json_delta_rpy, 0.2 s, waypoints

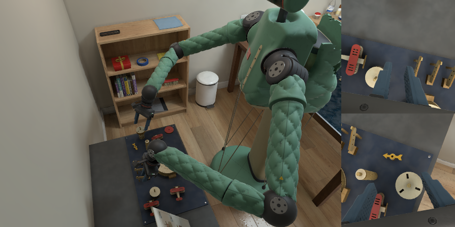R 764 140 129, 30 37 -88, 77 -64 0, 74. L 719 479 127, 37 11 -92, 29 -96 0, 22. Camera 564 1054 1136, 2 -71 -71, -100 1 -3

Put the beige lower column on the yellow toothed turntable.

{"right": {"position": {"x": 9.2, "y": -12.0, "z": 1.4}}, "left": {"position": {"x": 0.1, "y": 0.1, "z": -0.4}}}
